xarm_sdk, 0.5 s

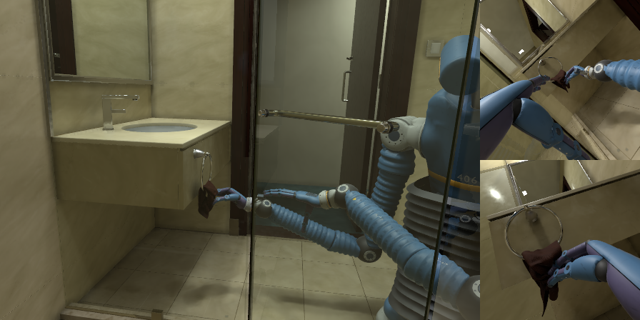R 651 -742 507, 100 -1 -7, 2 -85 53, 0, tips 14 34 144, 24 48 143, 6 49 142, -11 65 138. L 506 -432 506, 26 -49 -84, -39 74 -55, 116, tips 15 27 139, 27 -161 111, 4 -172 117, -18 -163 112. Camera 1355 408 976, -57 -79 -21, -81 58 2
right.set_servo_cartesian([651.5, -741.7, 507.1, 97.6, -57.8, 82.8])
right.set_gripper_position(0)
right.move_thumb(13.5, 33.5, 143.8)
right.move_index(23.9, 48.0, 142.8)
right.move_middle(6.1, 49.0, 141.9)
right.move_ring(-10.9, 65.4, 137.7)
left.set_servo_cartesian([506.1, -432.3, 506.4, -146.6, -0.1, -152.1])
left.set_gripper_position(850)
left.move_thumb(15.1, 27.1, 138.6)
left.move_index(26.7, -160.8, 111.0)
left.move_middle(3.8, -171.8, 117.3)
left.move_ring(-18.3, -162.5, 112.2)

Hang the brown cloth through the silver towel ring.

right.set_servo_cartesian([650.7, -741.3, 499.7, 97.6, -57.8, 82.8])
right.move_thumb(17.2, 51.2, 142.1)
right.move_index(20.4, 37.9, 137.7)
right.move_middle(5.7, 43.0, 138.9)
right.move_ring(-10.9, 65.2, 137.7)
left.set_servo_cartesian([506.2, -432.3, 506.7, -146.6, -0.1, -152.1])
left.move_thumb(15.2, 26.8, 138.8)
left.move_ring(-18.0, -162.4, 112.3)
